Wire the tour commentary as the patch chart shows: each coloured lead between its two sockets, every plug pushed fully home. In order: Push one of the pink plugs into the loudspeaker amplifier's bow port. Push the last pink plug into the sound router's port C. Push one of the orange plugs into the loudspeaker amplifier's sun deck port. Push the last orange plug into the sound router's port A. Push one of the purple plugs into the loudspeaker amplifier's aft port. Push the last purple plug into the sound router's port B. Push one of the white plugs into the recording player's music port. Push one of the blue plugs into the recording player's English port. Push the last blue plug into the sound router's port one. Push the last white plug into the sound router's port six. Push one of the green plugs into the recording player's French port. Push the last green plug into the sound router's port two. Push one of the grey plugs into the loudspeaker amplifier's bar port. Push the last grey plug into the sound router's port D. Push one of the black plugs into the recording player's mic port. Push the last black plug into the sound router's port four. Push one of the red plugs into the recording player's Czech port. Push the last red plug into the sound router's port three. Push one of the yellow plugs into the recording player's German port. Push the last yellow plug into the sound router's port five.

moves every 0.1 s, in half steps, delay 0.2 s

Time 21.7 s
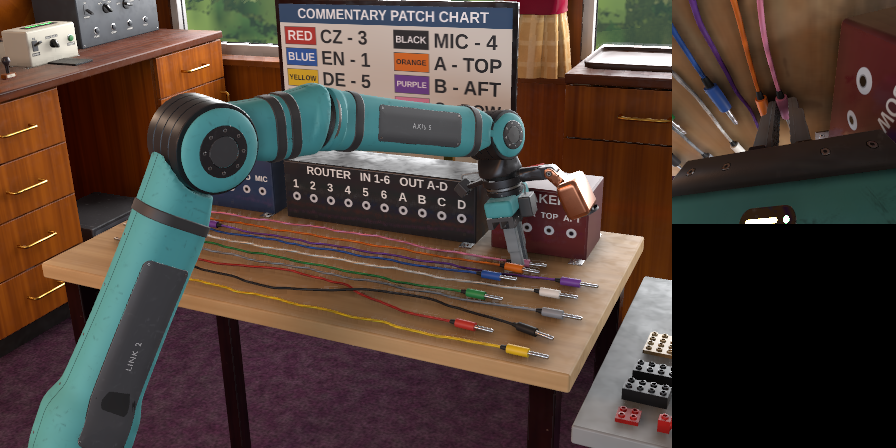C522 R574665601520597490544500590013

hold
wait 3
R497492499
R494484496
R493474495500490500500
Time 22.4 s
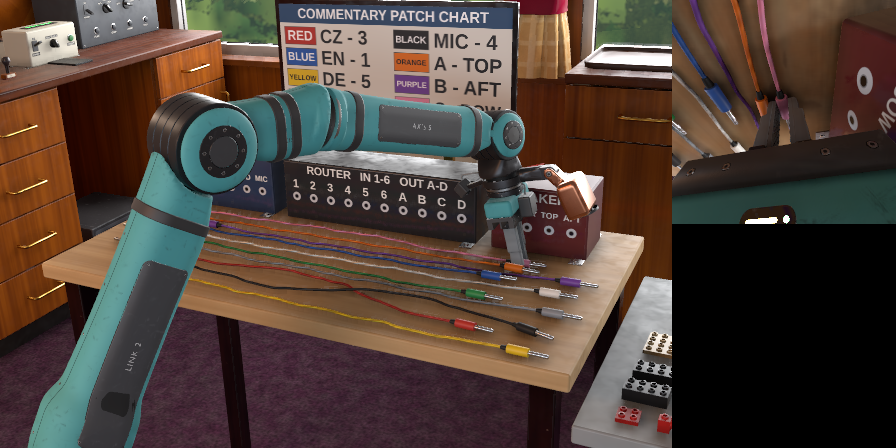C522 R574665601520598490544500590013

R489464492499478498500
R488458490500466500500
R487456490500456500500
R487456490500452500500
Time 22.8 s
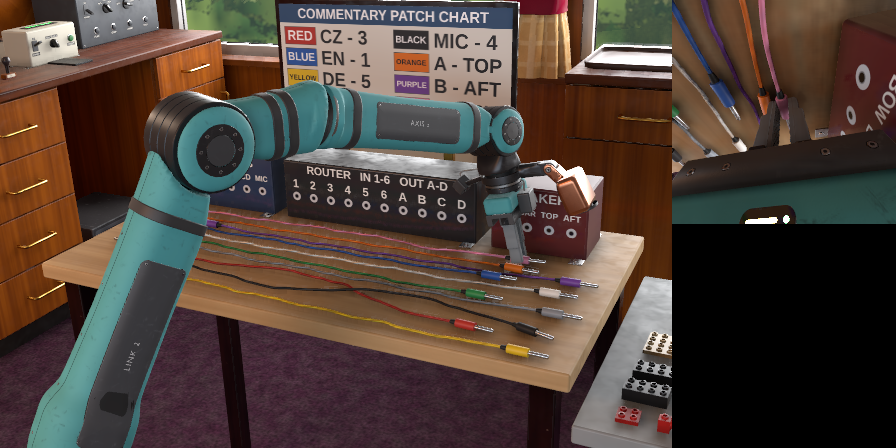C522 R573661600521597491539500592013

R486456490502450499500
R483456490502450500500
R482458489502448500500
R479458490500448500500
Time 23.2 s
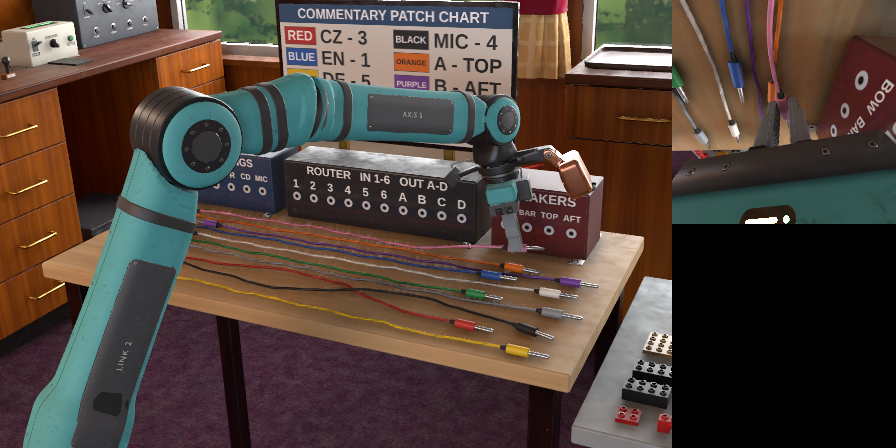C522 R572656599522597496518500598013

R478460491500448500500
R472464491500448500500
R468468493500448500500
R462478496500448498500
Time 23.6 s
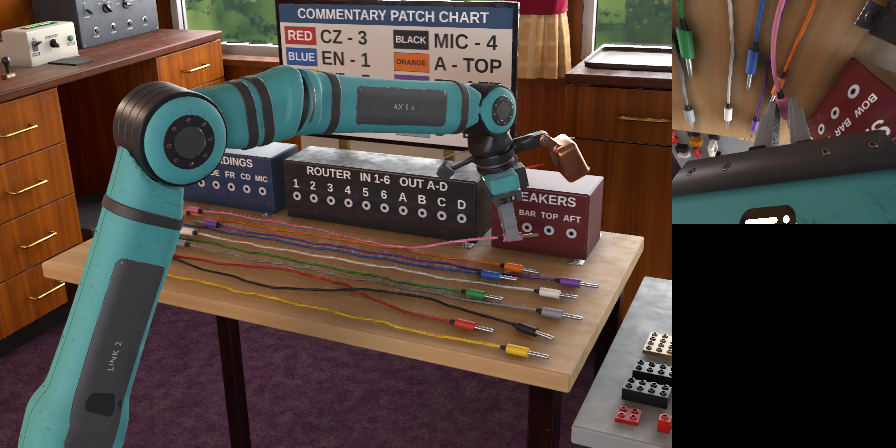C522 R569650597522598503488500599013

R460490503500450500500
R466504515500450500500
R476512525502450501500
R490520533502448501500
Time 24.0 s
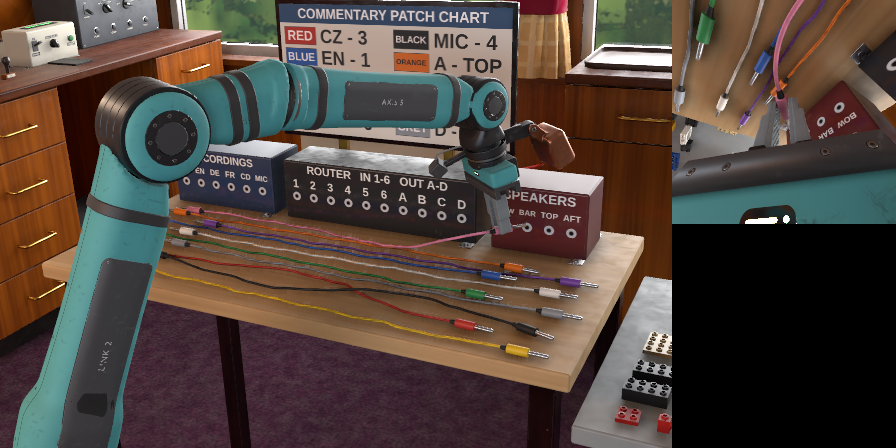C522 R563647597521597508462500592013

R497522535502448501500
R504522535500448500500
R507520535500448500500
R510518532500448500500
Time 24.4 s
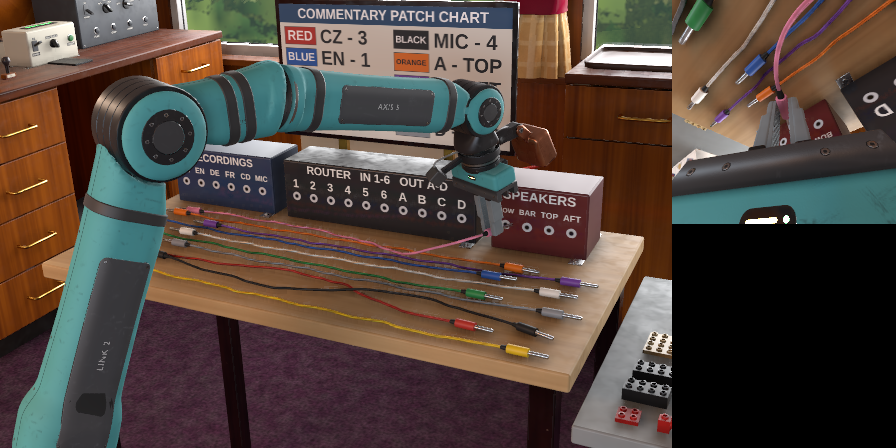C522 R562649601518597513441500581013

R509514528500450500500
R506512522500454500500
R504508515502462499500
R500502507502474499500
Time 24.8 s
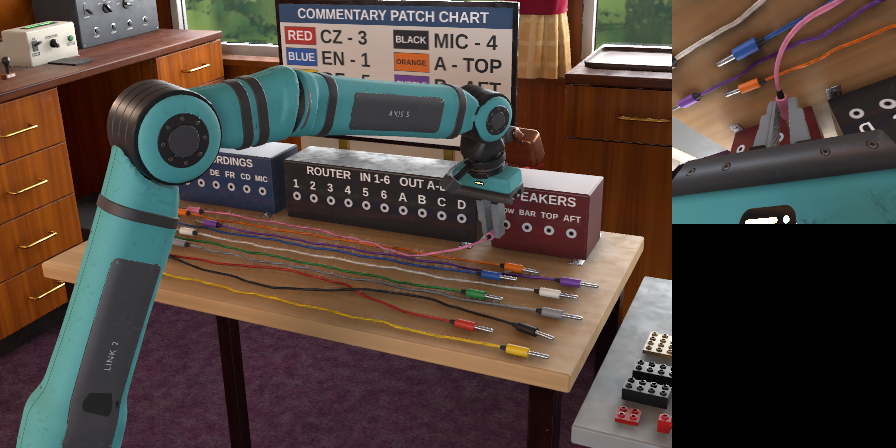C522 R563653607513598518419500559013

hold
R498498501
hold
hold
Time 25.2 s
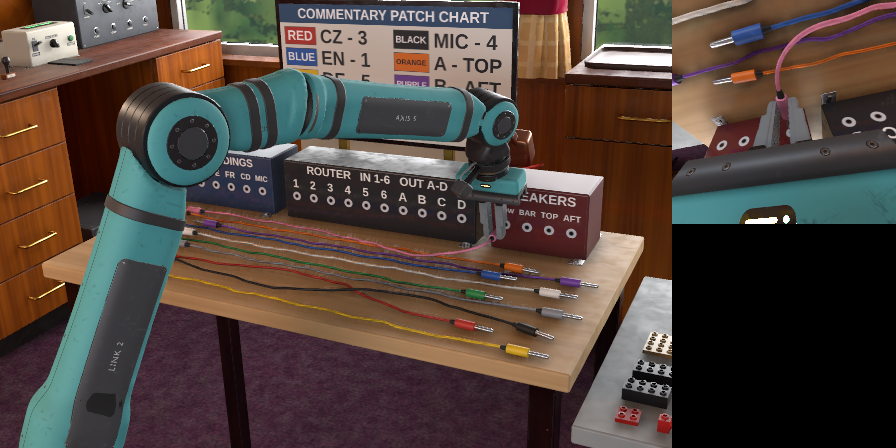C522 R564654608511597520412500548013

R501498506
R506498511
R508498514
R508498516
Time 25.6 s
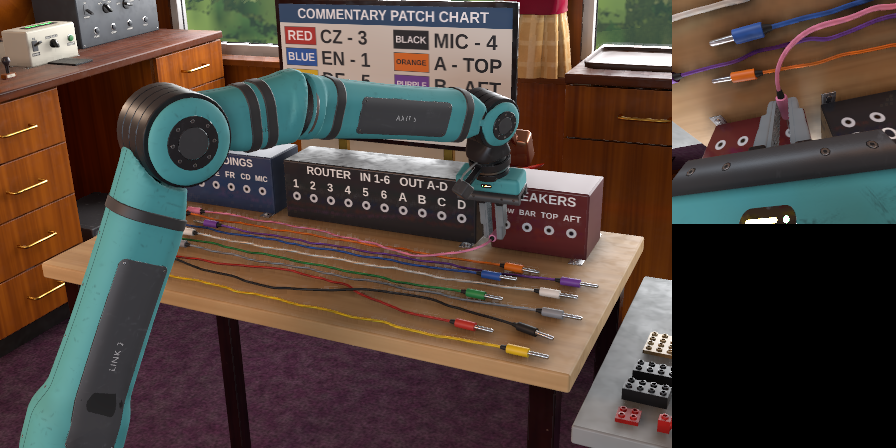C522 R564654608511597520412500547013

R506498515
R505496513
R503496510
hold
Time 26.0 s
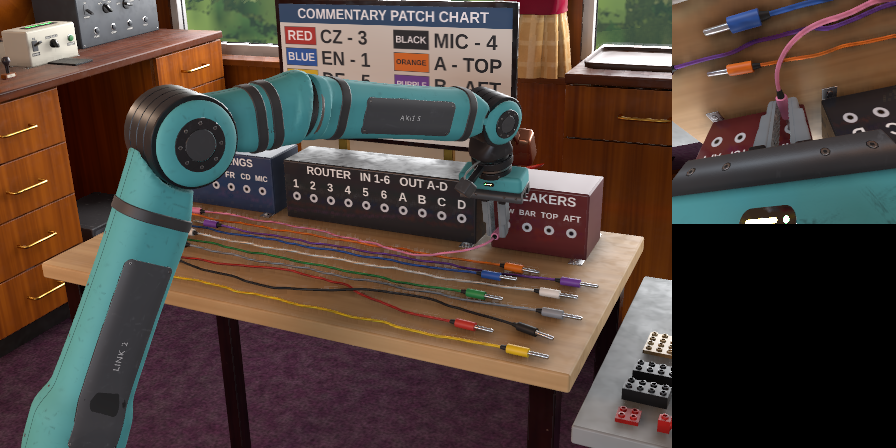C522 R565654611511597520412500547013

hold
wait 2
R501498506
R505498513
R509498520
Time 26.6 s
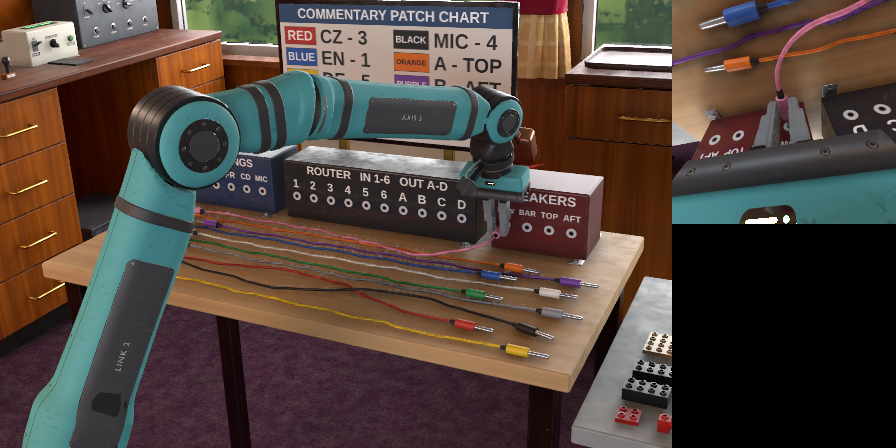C522 R566654612511597520412500547013

R510498522
R510498524
R510496524
R512498527
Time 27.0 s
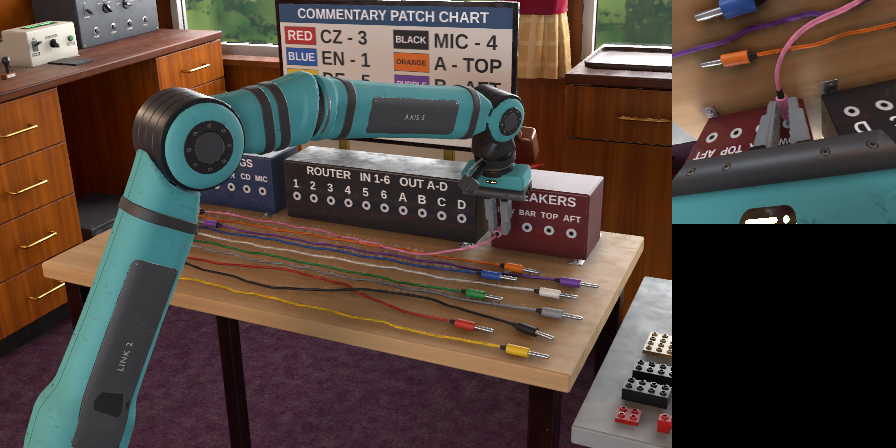C522 R567654614510598519412500547013

R511498526
R508498519
hold
hold
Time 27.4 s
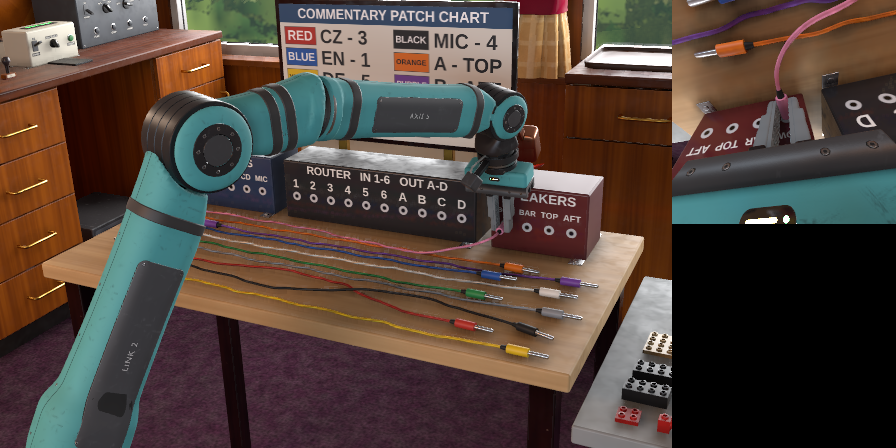C522 R569654616510598519412500547013

hold
R499498507
R498498505504500498511
R497498504
hold
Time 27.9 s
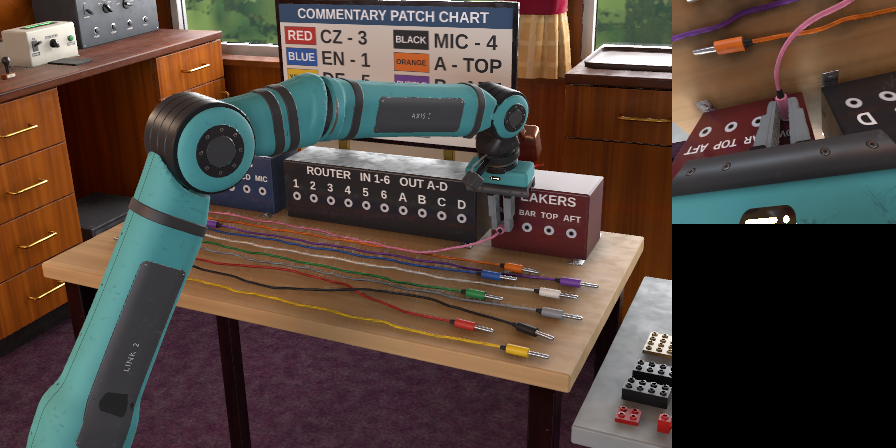C522 R569654616509598518412500547013

hold
R494492494
R489482483
R477466469499498498500
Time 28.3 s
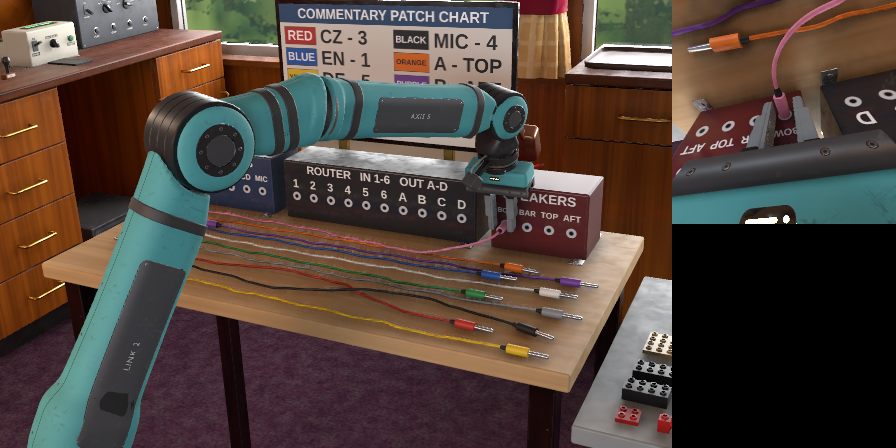C522 R569654617510598520412500547024

R445444461499492498500
R412434463498482496500
R382442489497472495500
R363460521498464492500
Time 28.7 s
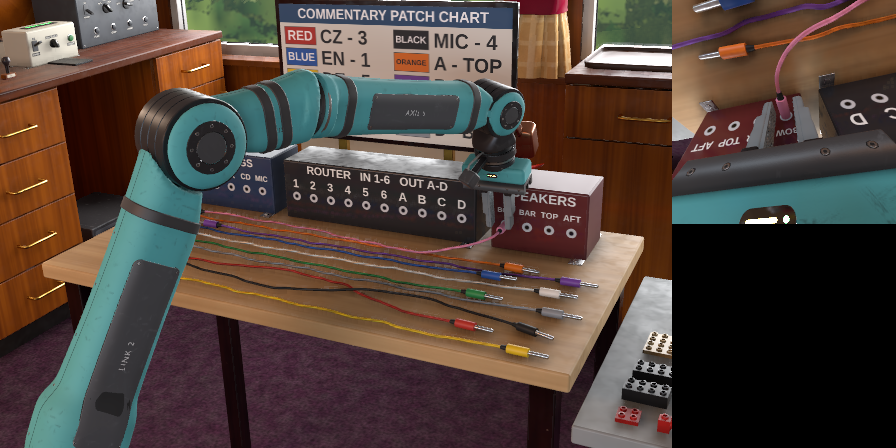C522 R566651614510598520411500546024

R355478549497460493500
R354490565497458493500
R355494571498458492500
R354496572500458492500
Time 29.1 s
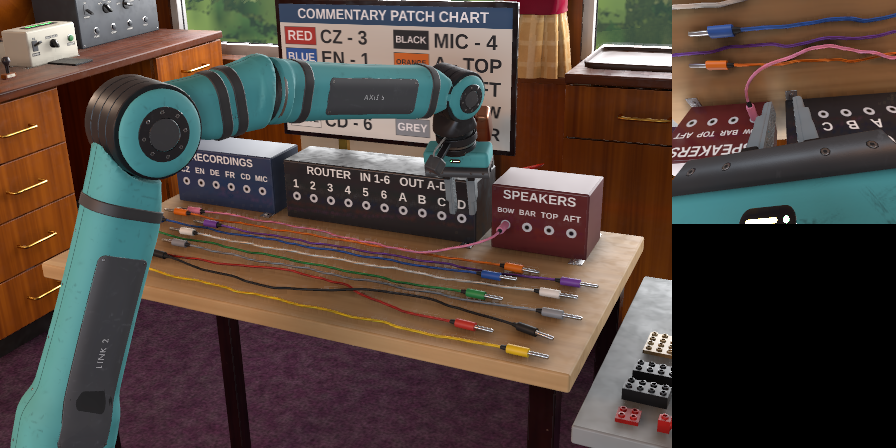C522 R545644616510597520404504529024

R354496573501458494500
R353496573501458494500
R352498575501458494500
R353498574502458492500
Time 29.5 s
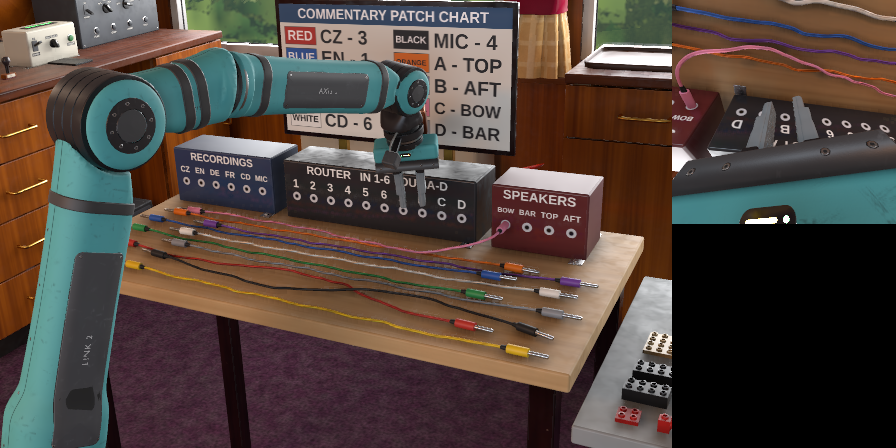C522 R523643627510597522401509507024

R353498574500458492500
R353496574503458492500
R354496574503458494500
R353498573503458494500
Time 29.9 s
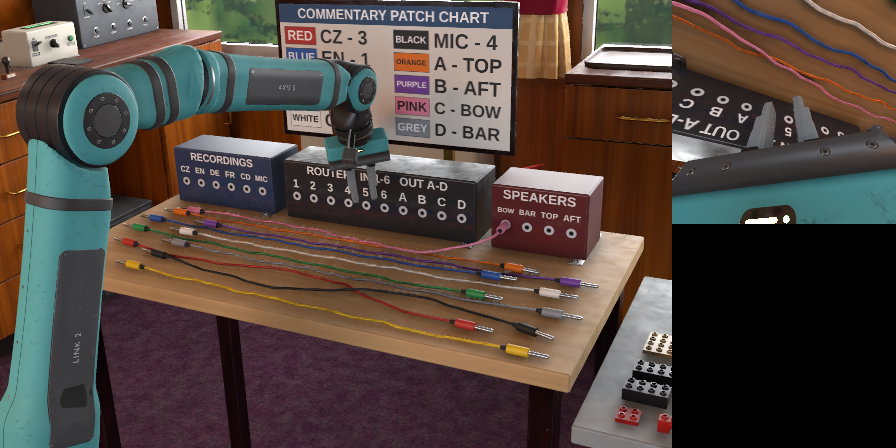C522 R504643637510597524402513488024

R353498574503458495500
R353498573504458493500
R353496572505458493500
R354496573505458493500
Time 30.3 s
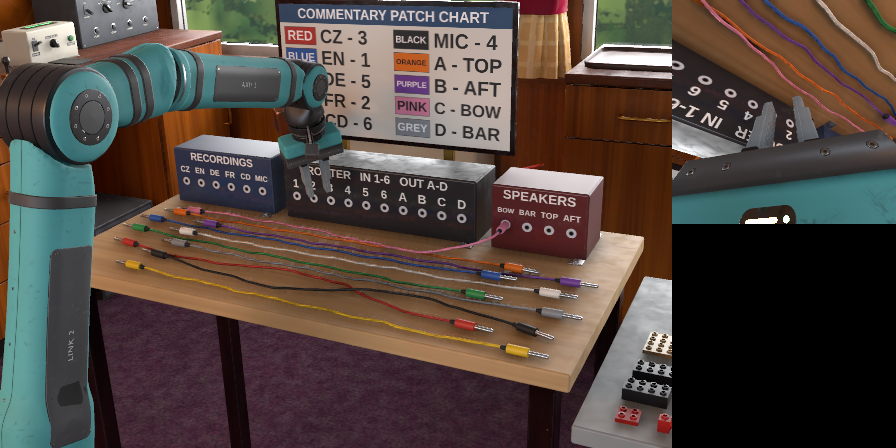C522 R479643649508596526408517464024

R354496575504458495500
R354498576505458496500
R355500579505458496500
R357504580508458496500
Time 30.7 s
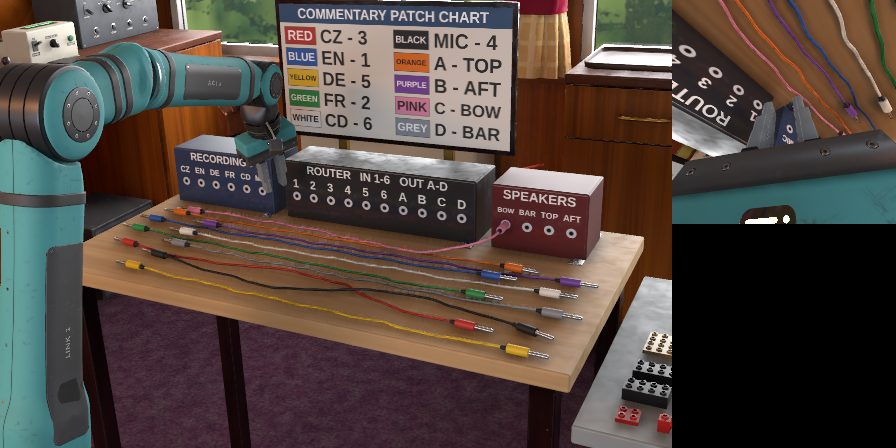C522 R457643661506595530419522445024

R360508582508458496500
R364512585508458497500
R378514582507458496500
R395514572507458496500
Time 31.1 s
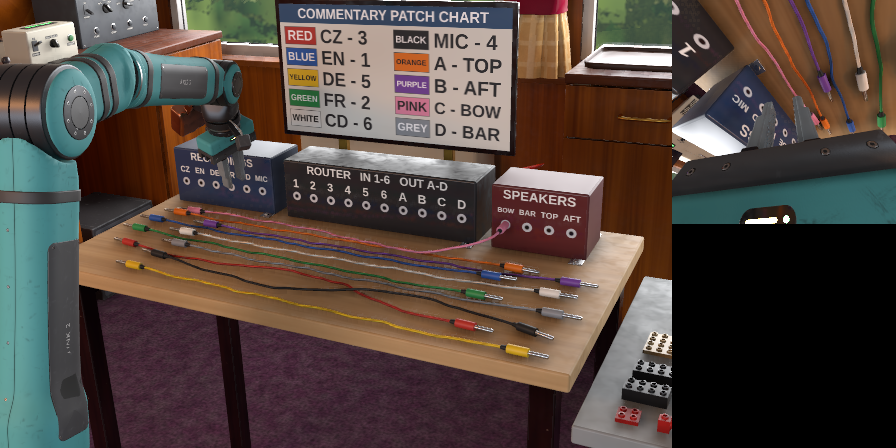C522 R436644673501594533434526430024

R420514557507462497500
R443508541506468498500
R467504523504478500500
R483500510
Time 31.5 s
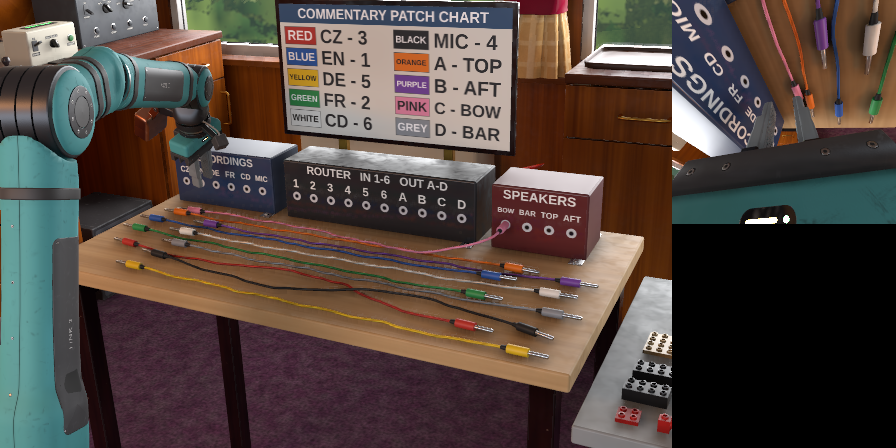C522 R420647684496593536451530418024

hold
hold
hold
hold
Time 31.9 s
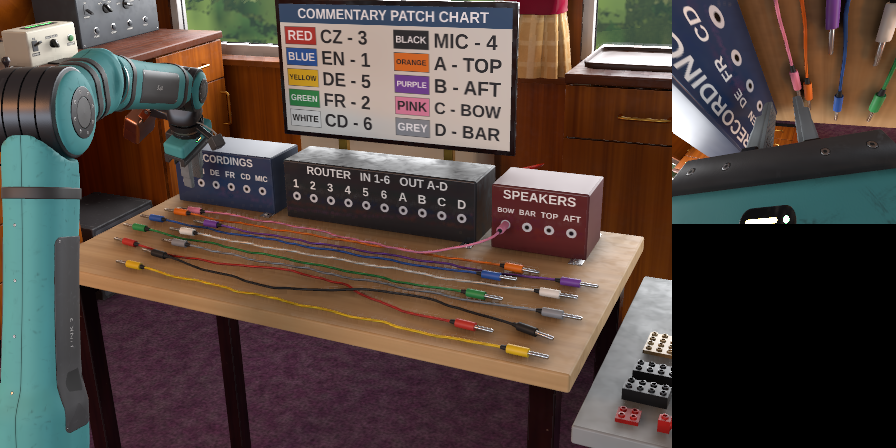C522 R417647686494593537457531415024

hold
hold
R503496496
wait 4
R503524496491496505497
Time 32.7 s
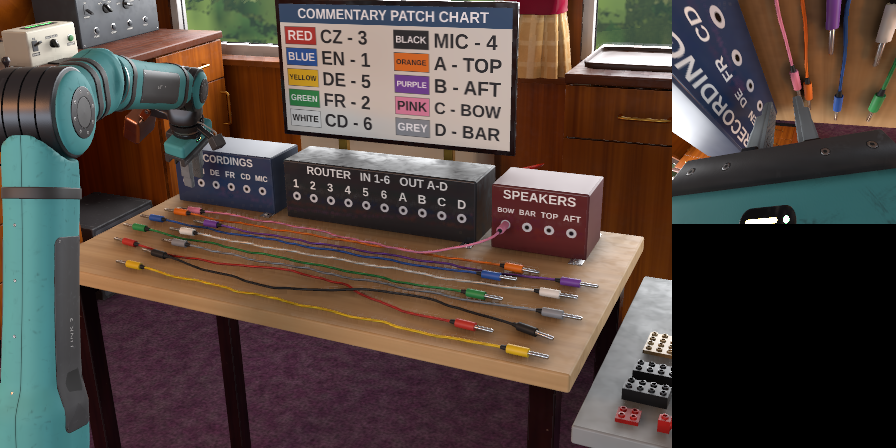C522 R417647686494593537457531415024

R506550495480492510500
R507574496470490515500
R505580497468488516500
R504570498475492512500
R501554497
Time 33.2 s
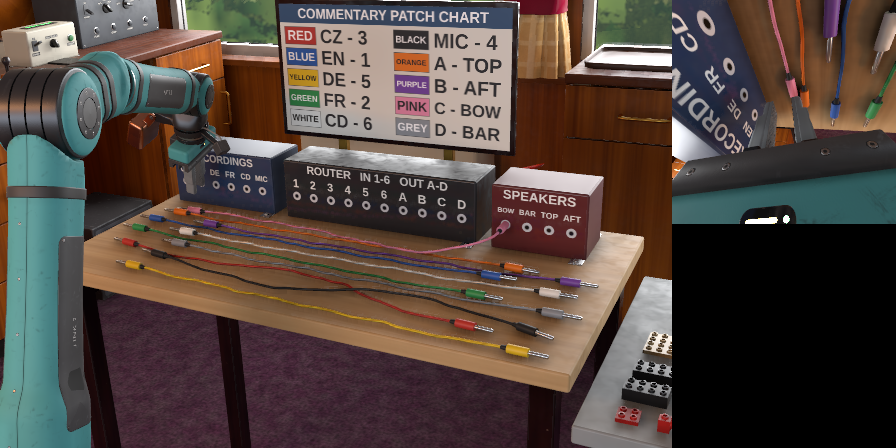C522 R418653686489595530458523412021

R496536500493498503500
R492522501498498501494
R491510504
R494502501500500500500
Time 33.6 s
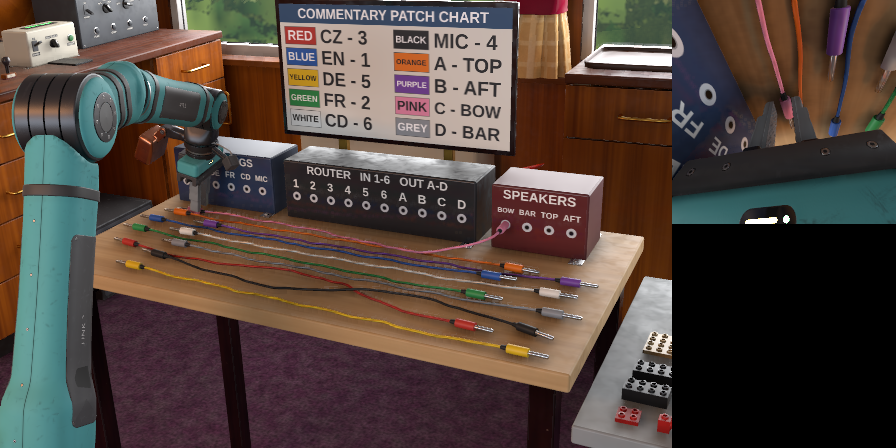C522 R418663686484597519460511409021

hold
R499500498
R497502493494500502500
R494500487491500504500
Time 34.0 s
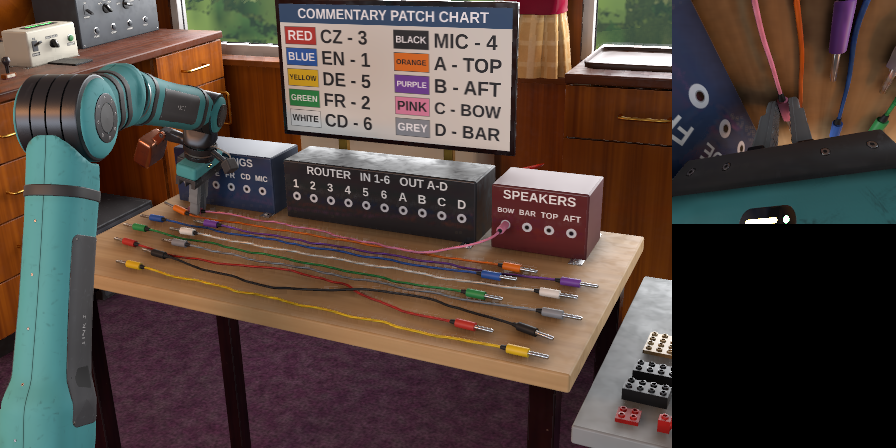C522 R417664686483597518461510409015

R493500483485500506500
R494500481483500507500
R496498485
hold
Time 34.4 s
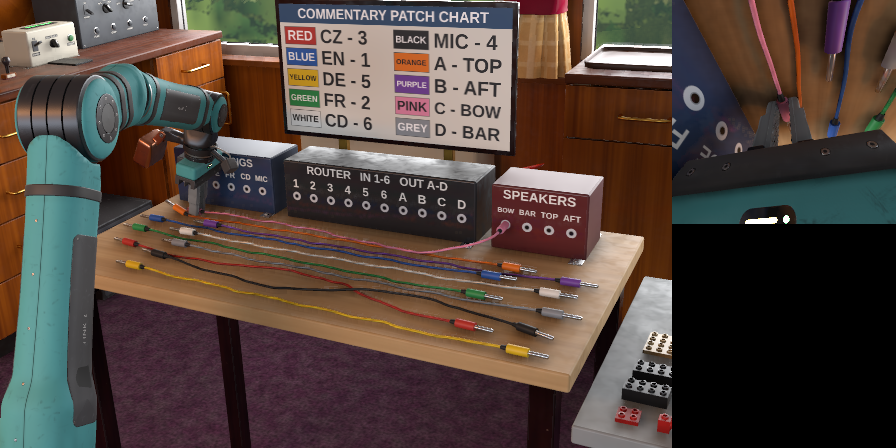C522 R417665685482597515461506408015

R499496494496500502500
R498498496498500501485
hold
hold
